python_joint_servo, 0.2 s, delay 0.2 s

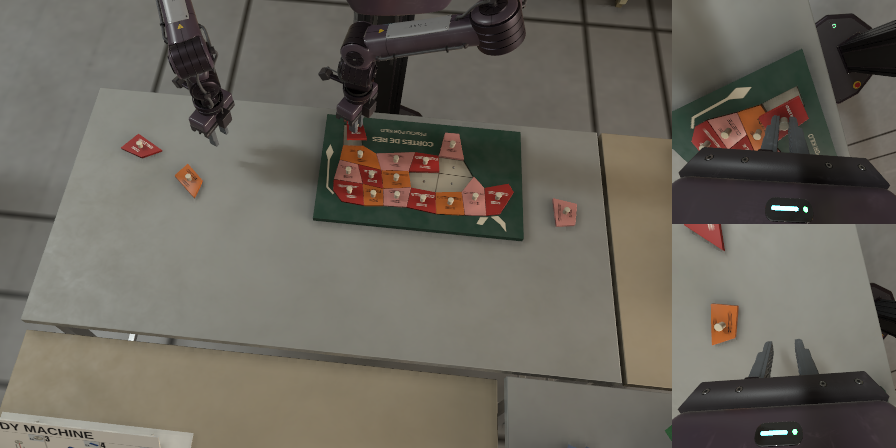R joints 95 98 -112 114 -75 -7 50, 318 -453 78, 0 1 -100, -83 56 1, 31. L joints 96 -12 -112 99 -66 2 -107, 295 -112 67, 0 1 -100, -79 61 0, 12. Torso joints 747. Base. Camera 1201 -224 1345, -44 3 -90, 6 100 1
right.servo_j([1.666, 1.702, -1.952, 1.995, -1.311, -0.124, 0.867])
right.gripper.move(0.031)
left.servo_j([1.667, -0.214, -1.962, 1.726, -1.153, 0.027, -1.876])
left.gripper.move(0.012)
torso.move(0.747)
base.move(0.000, 0.000, 0.000)

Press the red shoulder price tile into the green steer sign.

right.servo_j([1.682, 1.763, -1.967, 1.631, -1.283, -0.039, 0.454])
left.servo_j([1.664, -0.244, -1.961, 1.704, -1.151, 0.031, -1.894])
left.gripper.move(0.000)
